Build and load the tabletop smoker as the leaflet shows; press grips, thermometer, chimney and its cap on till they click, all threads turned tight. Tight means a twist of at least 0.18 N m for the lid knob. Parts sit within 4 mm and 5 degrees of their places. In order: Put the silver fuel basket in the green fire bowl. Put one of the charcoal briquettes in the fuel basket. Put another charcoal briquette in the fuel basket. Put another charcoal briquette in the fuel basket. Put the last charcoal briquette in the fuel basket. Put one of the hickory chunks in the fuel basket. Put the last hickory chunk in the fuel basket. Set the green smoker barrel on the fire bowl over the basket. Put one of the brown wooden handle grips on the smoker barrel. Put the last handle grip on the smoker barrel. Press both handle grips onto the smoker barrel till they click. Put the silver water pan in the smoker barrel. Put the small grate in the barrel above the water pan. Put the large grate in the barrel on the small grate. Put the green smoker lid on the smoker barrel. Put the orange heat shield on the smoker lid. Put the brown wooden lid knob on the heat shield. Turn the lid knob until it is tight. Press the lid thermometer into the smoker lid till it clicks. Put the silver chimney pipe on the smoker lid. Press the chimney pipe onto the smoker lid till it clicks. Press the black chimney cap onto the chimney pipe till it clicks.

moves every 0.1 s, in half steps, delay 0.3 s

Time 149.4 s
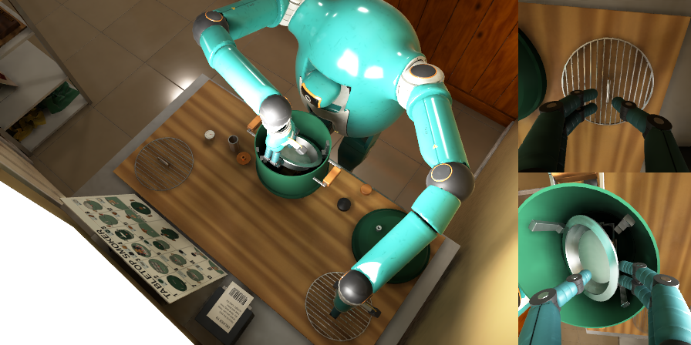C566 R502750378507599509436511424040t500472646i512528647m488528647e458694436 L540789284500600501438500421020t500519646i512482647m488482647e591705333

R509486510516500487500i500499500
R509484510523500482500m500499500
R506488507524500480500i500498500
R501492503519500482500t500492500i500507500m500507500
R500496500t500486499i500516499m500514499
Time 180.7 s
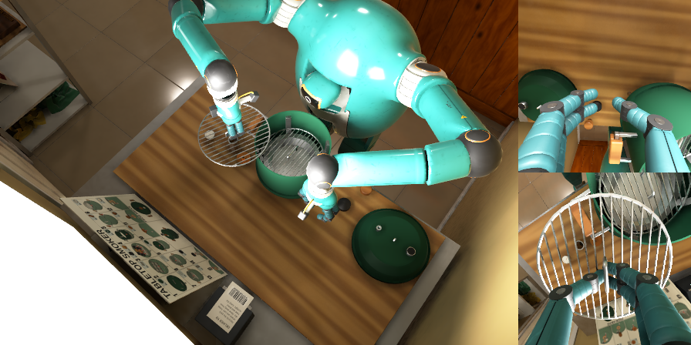C566 R470741391499600500544500410000t500495644i512505646m488506645e440696459 L524756338501600501422501563020t500519645i512482647m488482646e598686340

R602500490499468497500e542488448
R594500490501470498500e543492451
R577500492501476498500
R557498494500482500500
R529500497
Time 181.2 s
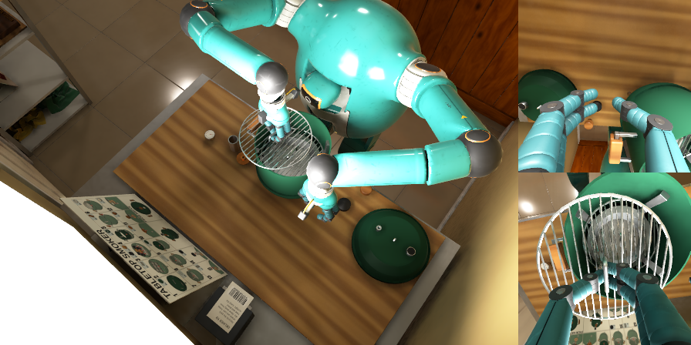C566 R499741388499600500570500428000t500495644i512505646m488506645e449694445 L524756338501600501422501563020t500519645i512482647m488482646e598686340

hold
R498500499
hold
R498502499499500497500
R495512496498502495500
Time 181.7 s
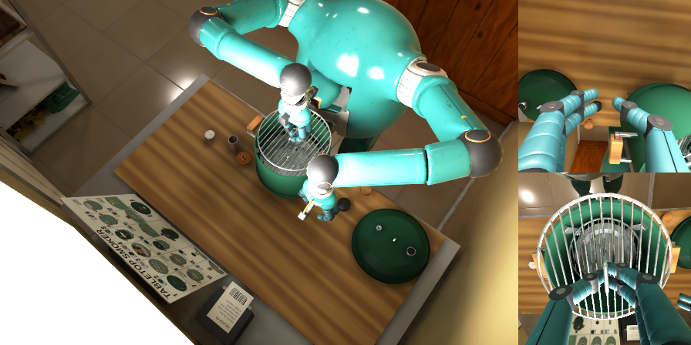C566 R509741387499600500577501436000t500495644i512505646m488506645e456693438 L524756338501600501422501562020t500519645i512482647m488482646e598685340

R492526492498504495500
R494530493
R499528497
R500528500
R502528501t500503499i500496498
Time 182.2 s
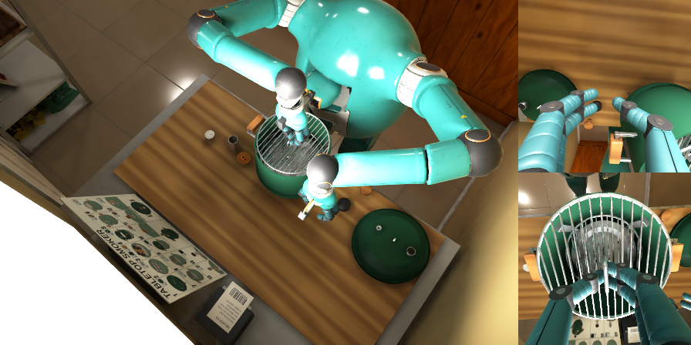C566 R508745386503600499576497435000t500495644i512505646m488506645e454695438 L524756338501600501422501563020t500519645i512482647m488482646e598685340

R500518500t500501500i500499500m500499500
R500506500t500499500i500501500m500501500
Rt500498500i500502500m500502500
R500496500t500496500i500503500m500504500
Rt500495500i500504500m500505500
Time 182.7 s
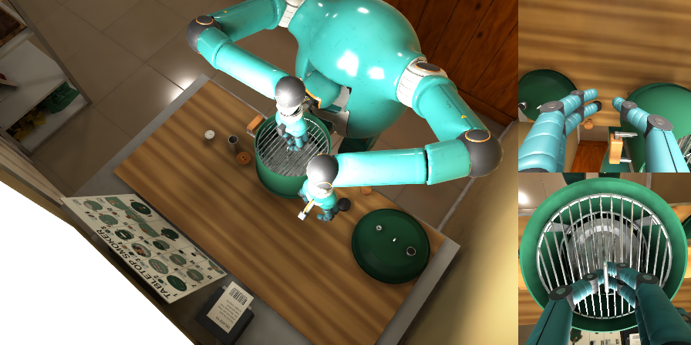C566 R508751385502600499576497435000t500495644i512506646m488506646e453699437 L524756338501600501422501563020t500519645i512482647m488482646e598685340

Rt500489500i500511500m500511500
Rt500490501m500508501
Ri500507500
R500496500 L497496501500496500500t500504500i500495500m500495500
R498474499 L483478504501476498500t500512500i500487500m500487500
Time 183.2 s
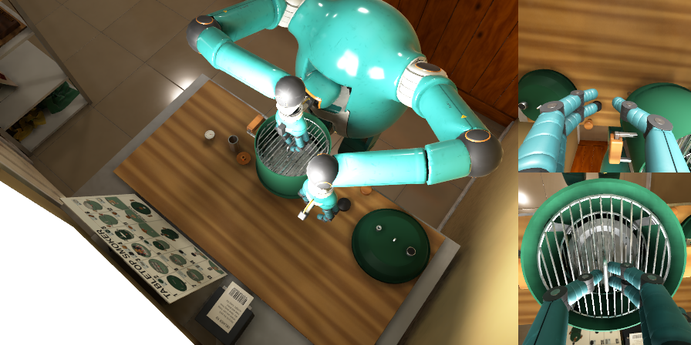C566 R508751385502600499576497435010t500486644i512513646m488514646e453699437 L524756338501600501422501562020t500519645i512482647m488482646e598685340

R491452501500498500500t500495500i500504500m500505500 L466458507501452498500t500514500i500485499m500485500
R461456499500478500500t500487500i500513500m500513500e489484519 L454446511500436500500i500489500
R430474496500456500500t500485500i500515500m500515500e476502526 L449444513500428500500
R408488491497442501500e465518531 L442454514501426498500
R395494490497436501500i500506500 L435464515500426500500i500499500
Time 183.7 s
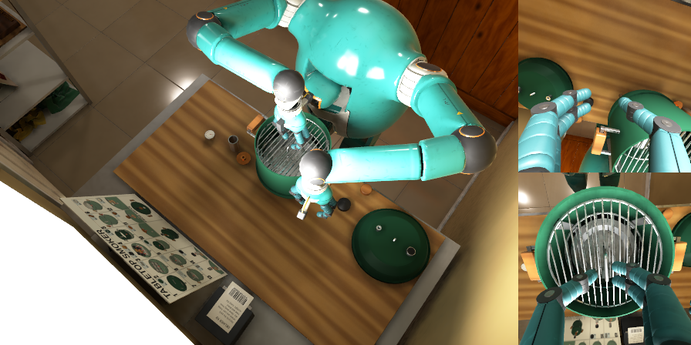C566 R506744385502600499578497437023t500479645i512519646m488519647e454697438 L519750339502600501409501542043t500531646i512471647m488471646e594683341

R391500490499432502500 L429482517501426498500e431480529
R393496491499430502500 L425490518498426499500e425482533
R395498492499430502500e480514526 L422498519498428499500e422492534
R393498491499432502500e488494528 L424500520500428500500e425500533
R394492489497432503500e494488524 L431494518500436500500e432498536
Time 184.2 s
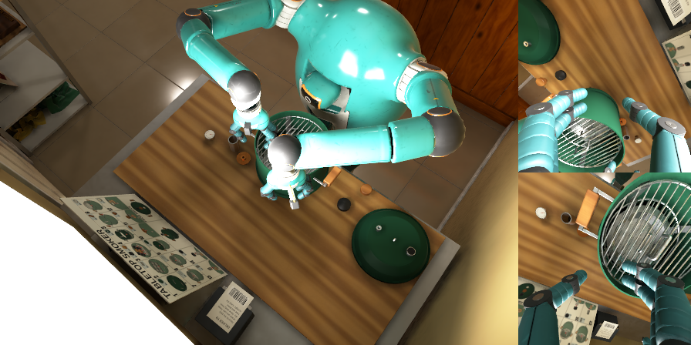C566 R480741383503600500599497489050t500466645i512533646m488533647e445701446 L502741344502600503403502474050t500534645i512467647m488467646e578677347

R393506491499430502500e490510509 L446510514501448498500
R393498491499430502500e495510502 L466500507500470500500
R397496491499434502500e500508496
R410496492497440501500e504504491
R424500494499448502500 L503502499
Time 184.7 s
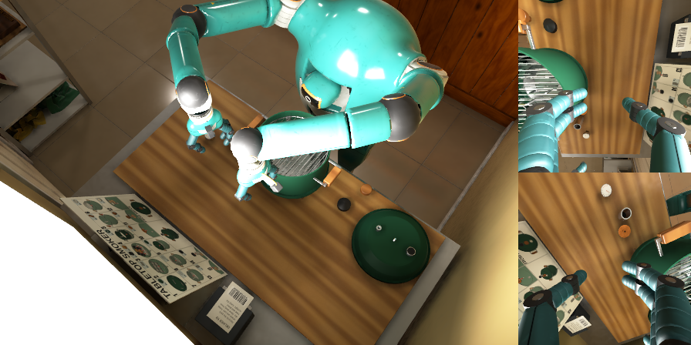C566 R451741381502600501586498550050t500466645i512533646m488533647e441703451 L484741349501600503432503426050t500534645i512467647m488467646e559676356

R444498493499462502500
R463500495499476502500
R484500497500488500500
hold
R500500500
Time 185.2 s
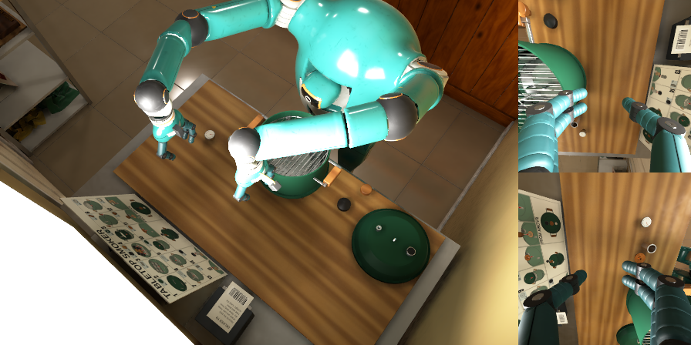C566 R430740379502600501556498583050t500466645i512533646m488533647e442704449 L484741348501600503434503425050t500534645i512467647m488467646e558677357

R500500500499500502500
hold
hold
hold
B499500505
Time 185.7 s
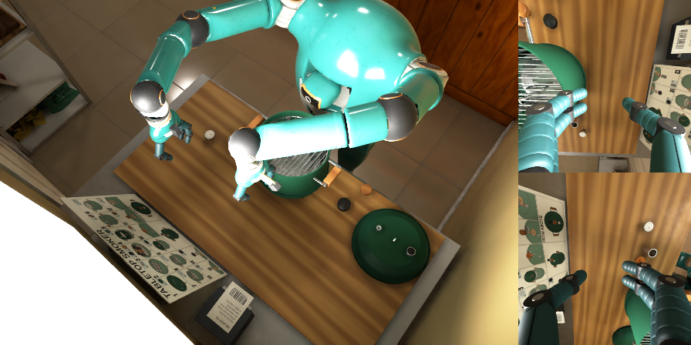C566 R429740379502600501553498585050t500466645i512533646m488533647e443704448 L484741348501600503433503425050t500534645i512467647m488467646e558677357

B499500514
B498500525
B498501535
B497501544
B497501552
B496501559
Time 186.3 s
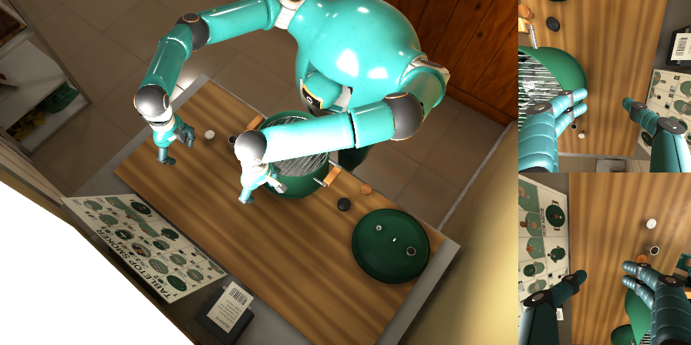C566 R432740375502600501549498587050t500466645i512533646m488533647e443704444 L488741346501600503436503423050t500534645i512467647m488467646e562677357

B495501566
B495501571
B495501575
B495501578
B495501580
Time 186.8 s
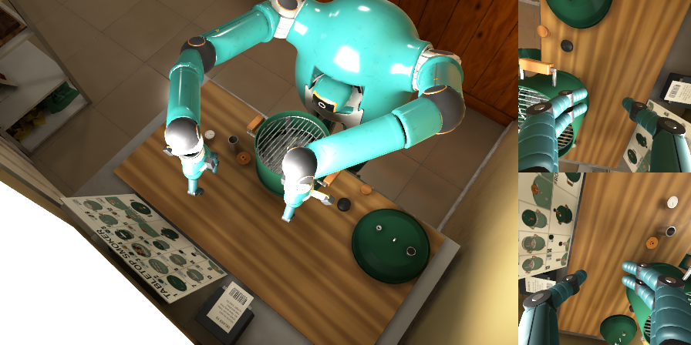C566 R453740352502600501531498595050t500466645i512533646m488533647e450704422 L514741335500600504453503412050t500534645i512467647m488467646e584677361

B495501581
B494502580
B494502577
B495501573
B496501568
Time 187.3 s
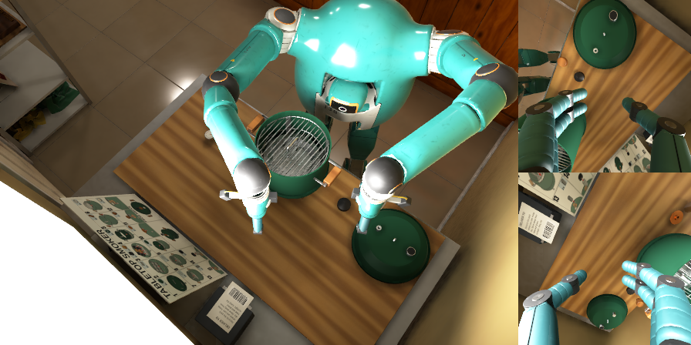C566 R491740328501600502502498600050t500466645i512533646m488533647e467704394 L554741330499600503481503402050t500534645i512467647m488467646e613677375

B496501562
R498500499 B496501554
B497500547
B498500538
B498501529
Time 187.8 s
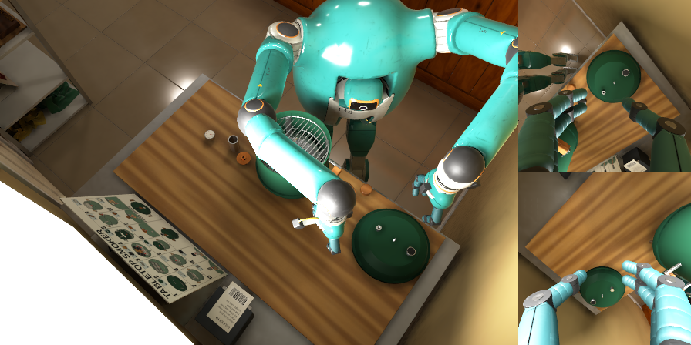C566 R530740316500600502475498597050t500466645i512533646m488533647e490704374 L590741335498600503508503400050t500534645i512467647m488467646e635677394

B499501518
B499500508
hold
hold
hold
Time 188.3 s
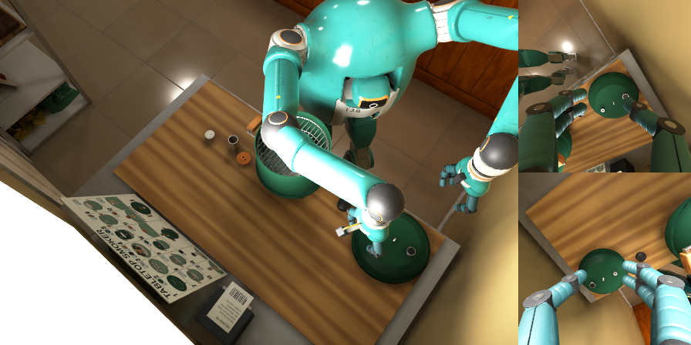C566 R550740315500600502462498593050t500466645i512533646m488533647e502704366 L607741341498600503521503402050t500534645i512467647m488467646e644677405

hold
hold
hold
hold
hold
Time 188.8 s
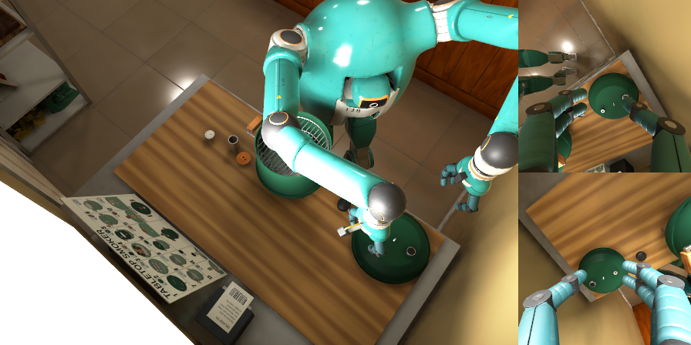C566 R550740315500600502462498593050t500466645i512533646m488533647e502704366 L607741341498600503521503402050t500534645i512467647m488467646e644677406

Re498484504
Re499472508
Re500468511
Re500470511
Re502472510
R500502500e504472511
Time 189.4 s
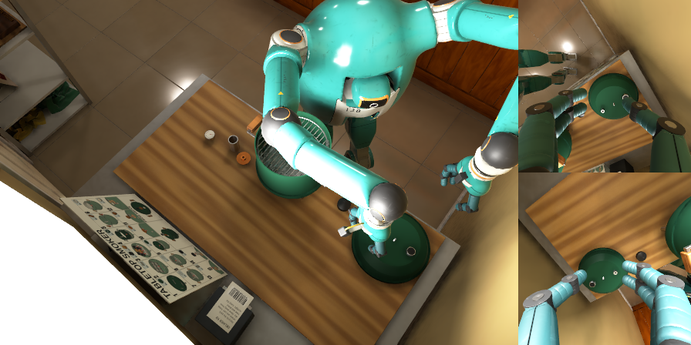C566 R550740315500600502462498593050t500466645i512533646m488533647e502702367 L607741341498600503521503402050t500534645i512467647m488467646e644677406

Re504472511
hold
hold
hold
hold
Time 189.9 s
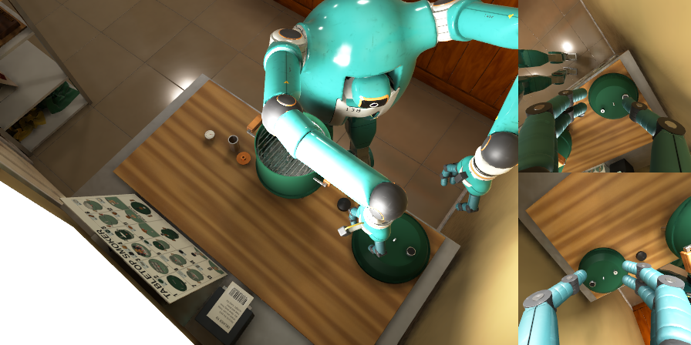C566 R550740315500600502462498593050t500466645i512533646m488533647e503694370 L607741341498600503521503402050t500534645i512467647m488467646e643676406

hold
R500522500500498500500 L503522499
R498546499500496500500 L503546497
R497574497500494500500e484524491 L507574494
R497588497500494500500e485530489 L508590492
R498600499499492502500e486540487 L509600493498502499500
